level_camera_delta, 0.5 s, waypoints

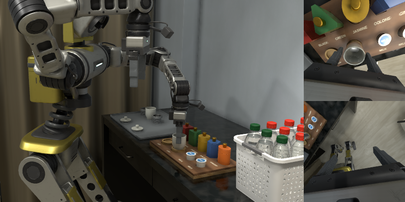R -35 184 1010, 0 100 0, -15 0 -99, 110. L 124 500 1417, 0 100 0, -14 0 -99, 68. Base. Camera 576, 1 24 97, 100 -2 0

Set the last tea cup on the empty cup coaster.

L499472504500500500499 B499500500
